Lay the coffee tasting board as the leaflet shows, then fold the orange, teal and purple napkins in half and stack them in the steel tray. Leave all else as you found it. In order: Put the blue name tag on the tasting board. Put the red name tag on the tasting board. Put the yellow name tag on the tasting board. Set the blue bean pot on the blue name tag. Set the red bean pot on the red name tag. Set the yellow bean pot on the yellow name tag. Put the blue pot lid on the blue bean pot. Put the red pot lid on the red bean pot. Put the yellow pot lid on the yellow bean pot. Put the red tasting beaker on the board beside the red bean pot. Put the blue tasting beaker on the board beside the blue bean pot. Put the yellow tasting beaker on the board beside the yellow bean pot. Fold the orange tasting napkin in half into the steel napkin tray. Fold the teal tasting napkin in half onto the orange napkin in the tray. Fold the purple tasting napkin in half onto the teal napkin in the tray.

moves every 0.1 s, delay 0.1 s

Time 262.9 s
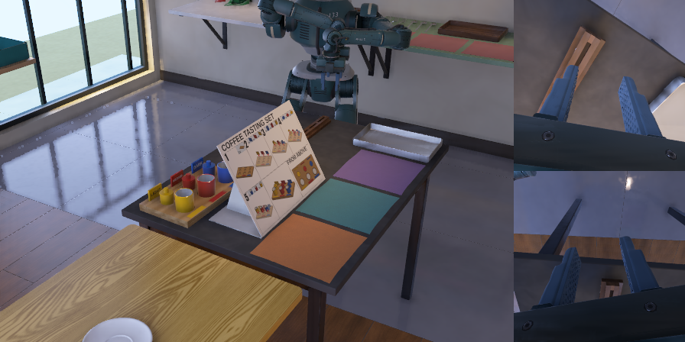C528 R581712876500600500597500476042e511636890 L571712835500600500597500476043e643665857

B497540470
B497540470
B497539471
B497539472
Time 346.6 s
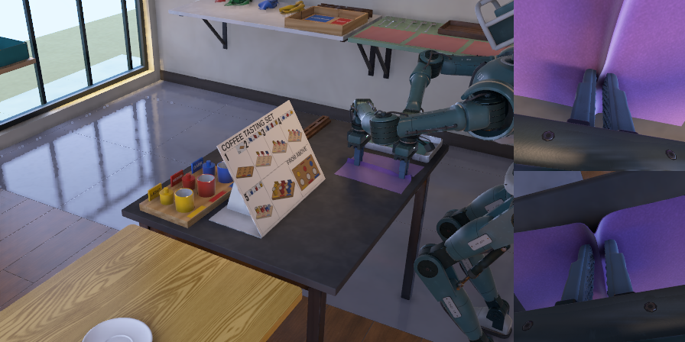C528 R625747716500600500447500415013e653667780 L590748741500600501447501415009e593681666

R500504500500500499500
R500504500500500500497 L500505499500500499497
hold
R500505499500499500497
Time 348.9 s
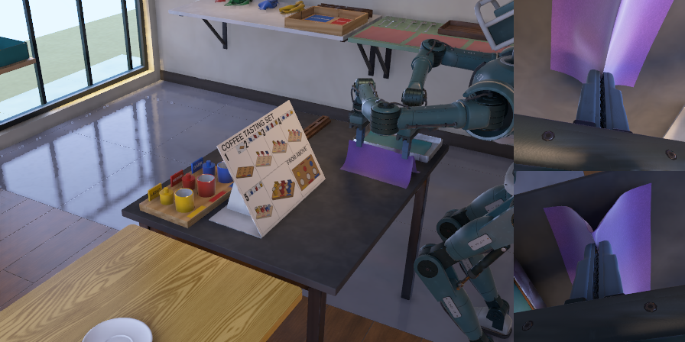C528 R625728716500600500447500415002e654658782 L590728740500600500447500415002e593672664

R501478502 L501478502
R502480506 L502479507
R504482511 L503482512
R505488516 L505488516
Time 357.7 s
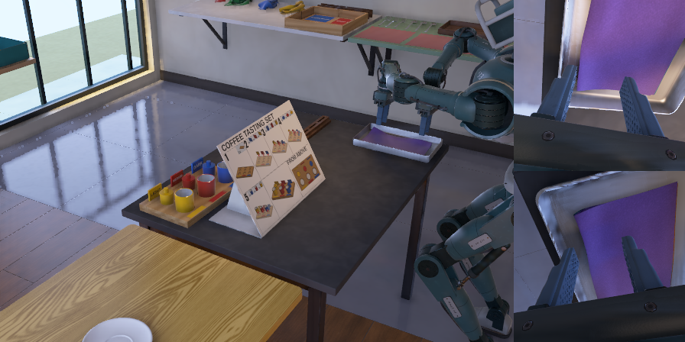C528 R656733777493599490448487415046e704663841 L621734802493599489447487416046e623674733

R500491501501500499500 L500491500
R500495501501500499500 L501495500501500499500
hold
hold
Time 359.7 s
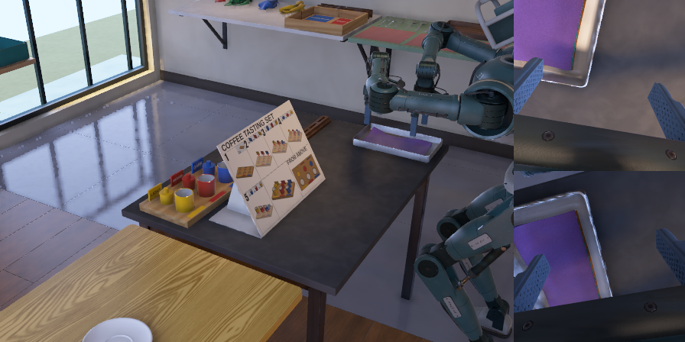C528 R641715744499600499447499415110e669650813 L606715769499600499447499415109e596667695

R495496491 L496496491
L498498496
hold
R500500500
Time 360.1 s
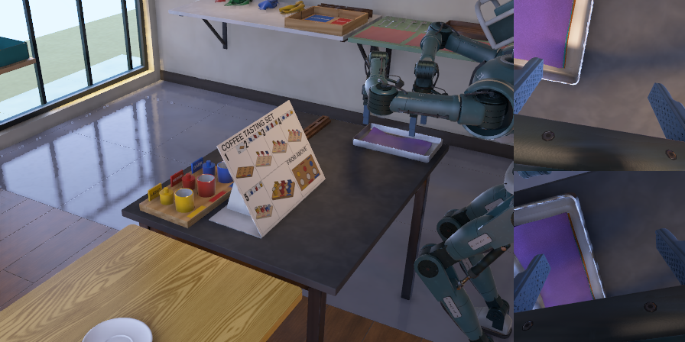C528 R639713740500600500447500415110e666649809 L604713765500600500447500415109e595666691

hold
hold
hold
hold
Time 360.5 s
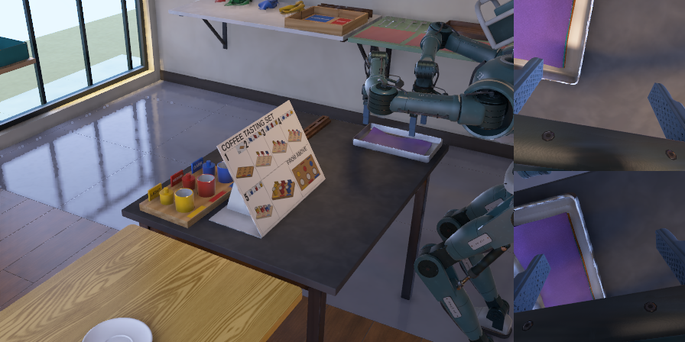C528 R639713740500600500447500415110e666649809 L604713765500600500447500415109e595666691

hold
hold
hold
hold
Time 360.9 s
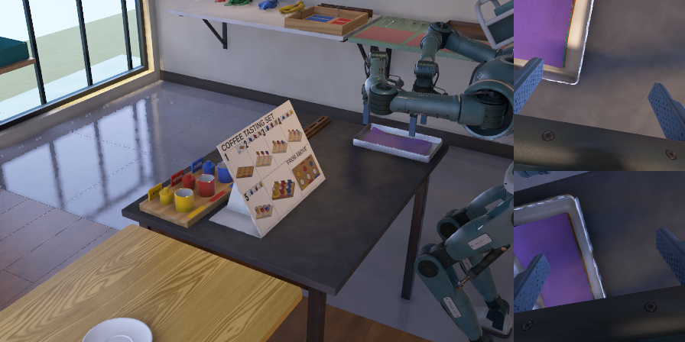C528 R639713740500600500447500415110e666649809 L604713765500600500447499415109e595666691

done
